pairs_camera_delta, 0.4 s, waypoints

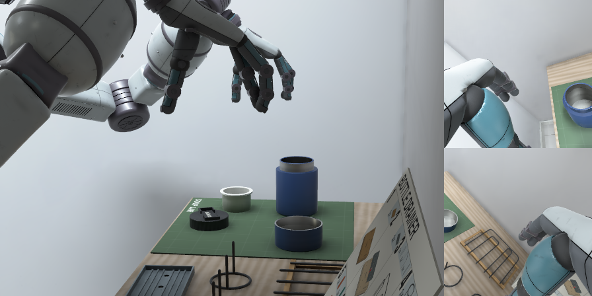R -12 -73 1138, 2 98 21, 99 -5 14, 119, tips 21 -14 152, 30 130 154, 6 130 155. L 95 -131 1766, 3 98 21, -98 7 -18, 104, tips 22 4 153, 30 -121 155, 6 -120 154. Base. Camera 505, -2 -98 -21

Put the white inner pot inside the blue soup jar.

R: position x=+0 y=+0 z=+0 | L: position x=-46 y=+142 z=-35 rotation rx=-0.9 ry=-4.6 rz=-0.8 grip=-5 thumb thumb_x=+0 thumb_y=-2 thumb_z=+0 index index_x=+0 index_y=+2 index_z=+0 middle middle_x=+0 middle_y=+2 middle_z=+0 | base forward=+0 left=+0 turn_left=+0.0
